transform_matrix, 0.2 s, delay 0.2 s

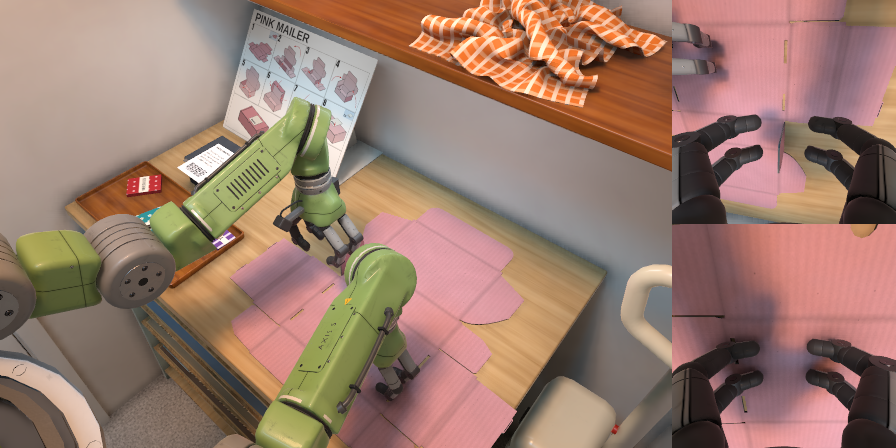R 497 -78 801, 1 0 -100, -1 100 0, 46, tips 18 -31 130, 18 31 130, -18 31 131, -18 -31 130. L 581 105 888, 1 -15 -99, 0 99 -15, 46, tips 18 31 131, 18 -30 131, -18 -30 131, -18 31 131. Base. Camera 147 -325 1580, 51 48 -71, 68 -73 0
right matrix: -1.000 -0.012 0.010 0.497 -0.012 1.000 0.004 -0.078 -0.010 0.004 -1.000 0.801; gripper: 0.046; thumb: 0.018 -0.031 0.130; index: 0.018 0.031 0.130; middle: -0.018 0.031 0.131; ring: -0.018 -0.031 0.130
left matrix: -1.000 0.004 0.012 0.581 0.002 0.989 -0.146 0.105 -0.013 -0.146 -0.989 0.888; gripper: 0.046; thumb: 0.018 0.031 0.131; index: 0.018 -0.030 0.131; middle: -0.018 -0.030 0.131; ring: -0.018 0.031 0.131
base: 0.000 0.000 0.000

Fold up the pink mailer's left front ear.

right matrix: -1.000 -0.013 0.003 0.494 -0.013 1.000 -0.002 -0.079 -0.003 -0.002 -1.000 0.789; gripper: 0.054; thumb: 0.019 -0.032 0.131; index: 0.018 0.037 0.134; middle: -0.018 0.035 0.133; ring: -0.018 -0.032 0.132
left matrix: -1.000 0.004 -0.002 0.497 0.004 0.990 -0.142 0.136 0.001 -0.142 -0.990 0.862; index: 0.018 -0.031 0.131; middle: -0.018 -0.031 0.131
